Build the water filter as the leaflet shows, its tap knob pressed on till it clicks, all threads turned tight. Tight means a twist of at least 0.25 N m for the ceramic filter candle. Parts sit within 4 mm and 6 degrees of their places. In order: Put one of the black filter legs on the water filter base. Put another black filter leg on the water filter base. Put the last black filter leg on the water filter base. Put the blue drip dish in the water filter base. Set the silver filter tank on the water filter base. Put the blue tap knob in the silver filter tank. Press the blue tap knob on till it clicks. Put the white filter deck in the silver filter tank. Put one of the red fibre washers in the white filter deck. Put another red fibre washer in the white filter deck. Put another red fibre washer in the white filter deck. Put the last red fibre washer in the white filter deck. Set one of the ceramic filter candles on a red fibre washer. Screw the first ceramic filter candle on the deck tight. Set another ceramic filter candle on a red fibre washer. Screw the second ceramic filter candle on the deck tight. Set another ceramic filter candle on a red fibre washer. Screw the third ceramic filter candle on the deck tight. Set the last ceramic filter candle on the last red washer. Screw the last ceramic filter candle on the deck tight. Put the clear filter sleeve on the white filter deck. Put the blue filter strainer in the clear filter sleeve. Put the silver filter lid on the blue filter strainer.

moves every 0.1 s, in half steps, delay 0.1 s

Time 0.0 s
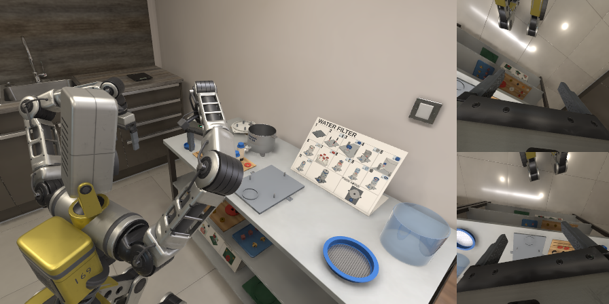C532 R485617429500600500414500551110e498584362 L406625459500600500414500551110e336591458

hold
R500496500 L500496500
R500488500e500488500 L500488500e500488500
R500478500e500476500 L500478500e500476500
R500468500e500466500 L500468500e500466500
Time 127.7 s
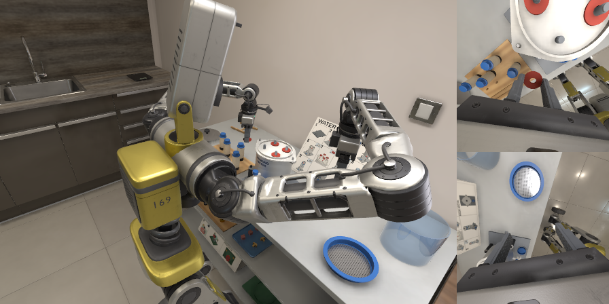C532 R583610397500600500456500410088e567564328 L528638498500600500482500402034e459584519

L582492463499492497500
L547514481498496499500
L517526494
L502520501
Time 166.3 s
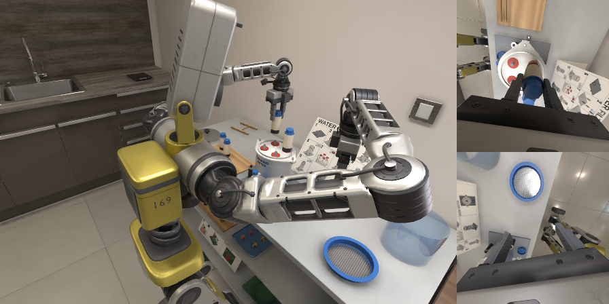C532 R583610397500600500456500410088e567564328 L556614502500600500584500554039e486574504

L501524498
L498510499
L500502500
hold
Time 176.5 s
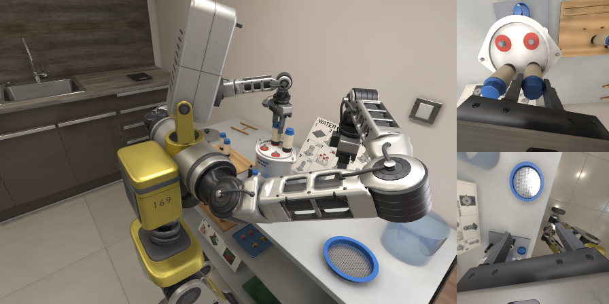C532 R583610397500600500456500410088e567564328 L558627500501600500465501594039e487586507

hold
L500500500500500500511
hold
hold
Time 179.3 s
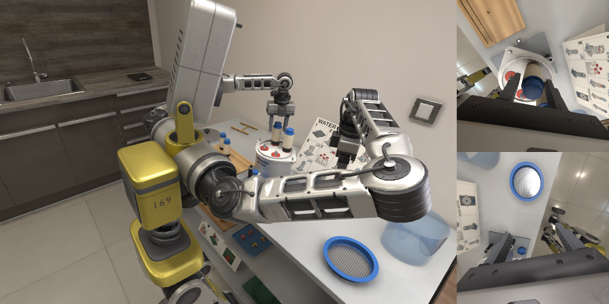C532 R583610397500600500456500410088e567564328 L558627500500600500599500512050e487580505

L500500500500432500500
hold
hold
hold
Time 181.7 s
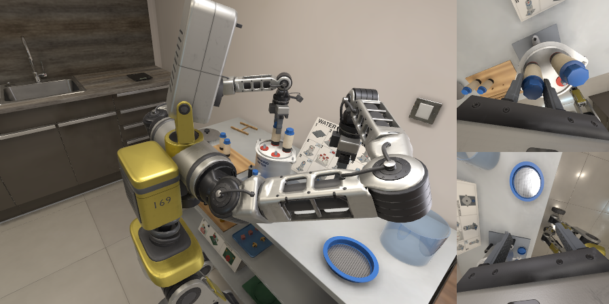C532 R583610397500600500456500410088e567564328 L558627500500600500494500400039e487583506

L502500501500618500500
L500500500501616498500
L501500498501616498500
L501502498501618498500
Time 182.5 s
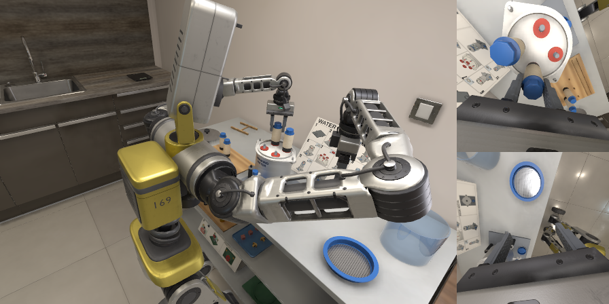C532 R583610397500600500456500410088e567564328 L558628500500600500404500528039e487585507

L501502498500618500500
L501502498500618500500
L500500500498590499500
L500500500498542499500
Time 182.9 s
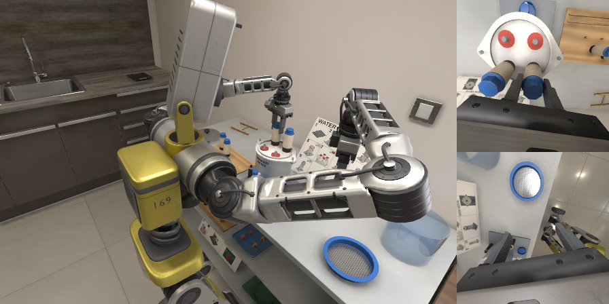C532 R583610397500600500456500410088e567564328 L558628500500600500452500588039e487586506

hold
hold
L500500500498500499511
hold
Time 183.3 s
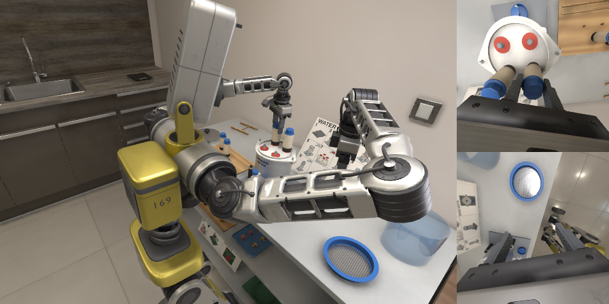C532 R583610397500600500456500410088e567564328 L558628500500600500470500595039e487586506

hold
L500500500500500500500
L500500500500492500500
L500500500500450500500
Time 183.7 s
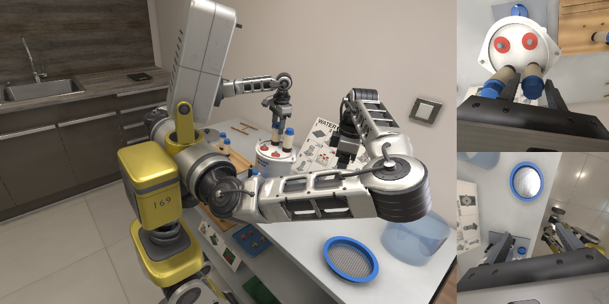C532 R583610397500600500456500410088e567564328 L558628500500600499469501595050e487586507

L500500500500406500500e497492501
L500500500500388500500
L500500500500384500500
L500500500500382500500
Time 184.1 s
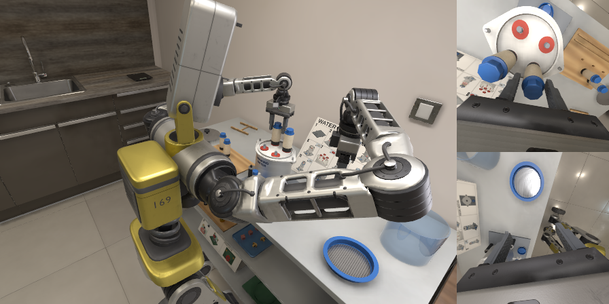C532 R583610397500600500456500410088e567564328 L558628500501600500415501553050e487585507

L500500500500382500500
L500500500500382500500
L500500500500384500500
L498500499500384500500
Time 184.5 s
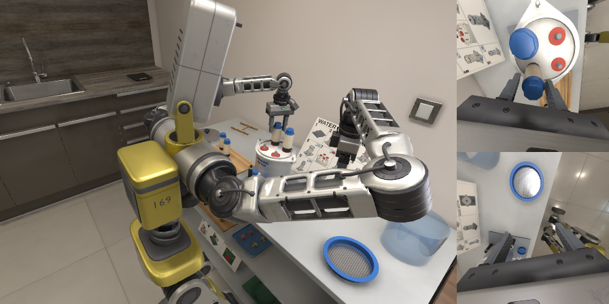C532 R583610397500600500456500410088e567564328 L558628500501600500406501466050e487585507

L498500499500382500500e496490500
L499500502500382500500
L500500500500384500500
L501500498500384500500
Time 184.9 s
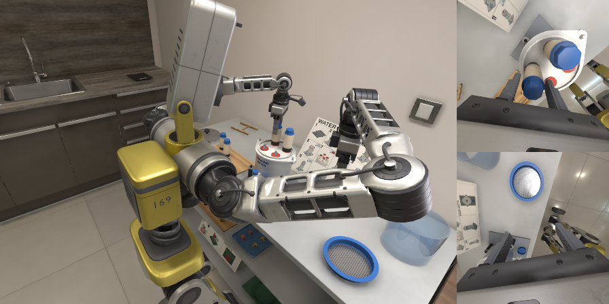C532 R583610397500600500456500410088e567564328 L558628500500600501467501405050e487583506

L500500500500382500500
L500500500500382500500
L500500500500382500500
L500500500500384500500
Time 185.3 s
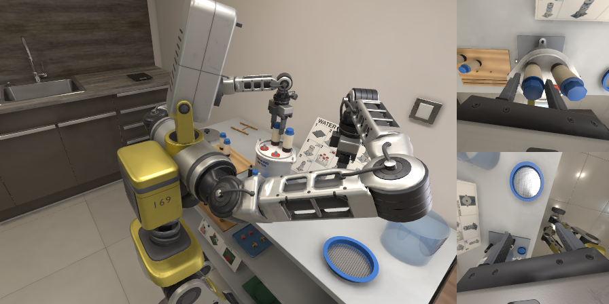C532 R583610397500600500456500410088e567564328 L558628500500600500544501410050e487583506

L500500500500384500500
L500500500500382500500
L500500500500382500500e499486497
L500500500500384500500
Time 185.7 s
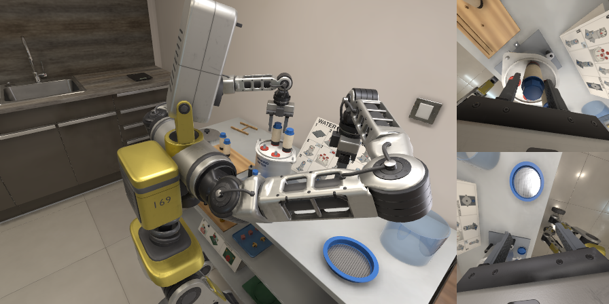C532 R583610397500600500456500410088e567564328 L558628500500600500599500489050e487582506

L501498498500392500500
L500500500500432500500
L500500500500476500500
L500500500
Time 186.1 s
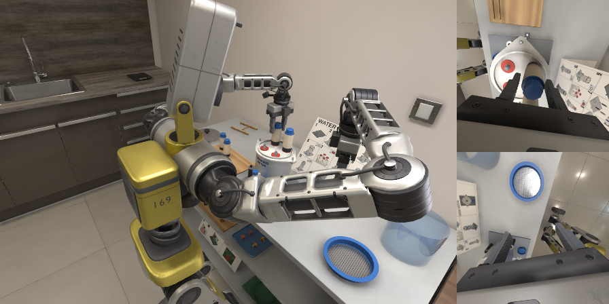C532 R583610397500600500456500410088e567564328 L558628500500600500586500550050e486579506

hold
L500500500500500500460
L500500500500500500460
L500500500500502500461
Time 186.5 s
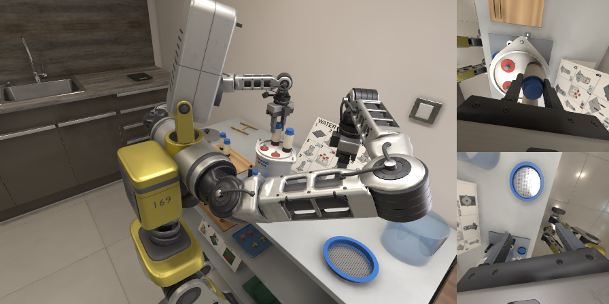C532 R583610397500600500456500410088e567564328 L558628500500600500586500551039e486579506

hold
L500500500500508500500
L500500500500550500500
L500500500500594500500
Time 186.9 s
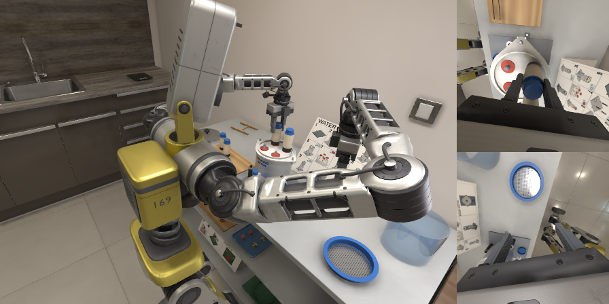C532 R583610397500600500456500410088e567564328 L558628500500600500588500548039e486580506

L500500500500612500500
L500500500500616500500
L500500500500618500500
L500500500500618500500
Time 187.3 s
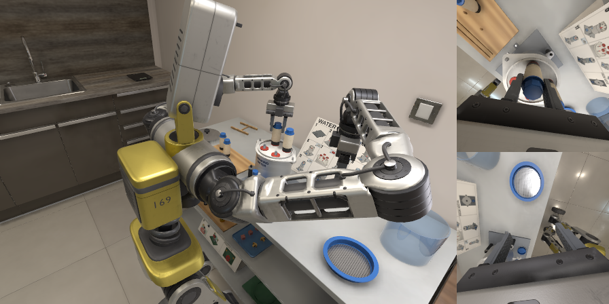C532 R583610397500600500456500410088e567564328 L558628500500600500592500461039e487581506

L500500500500618500500
L500500500500618500500
L500500500500616500500
L500500500501616498500
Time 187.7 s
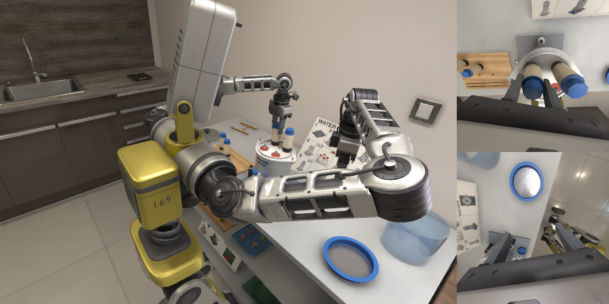C532 R583610397500600500456500410088e567564328 L558628500500600500527500404039e487583506

L500500500501618498500
L500500500501618498500
L500500500501618498500
L500500500501618498500
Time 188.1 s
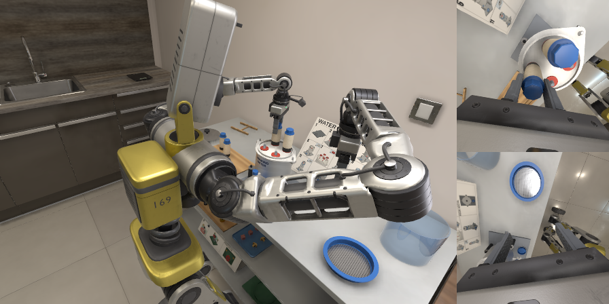C532 R583610397500600500456500410088e567564328 L558628500500600500441500419039e487584507

L500500500501618498500
L500500500501618498500
L501500498500616500500e496496500
L501500498500616500500
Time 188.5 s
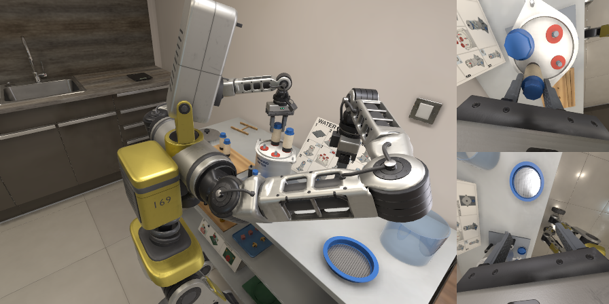C532 R583610397500600500456500410088e567564328 L558628500500600500401500484039e487585507

L501500498500618500500
L501500498500618500500
L500502500500620500500
L500502500500614500500
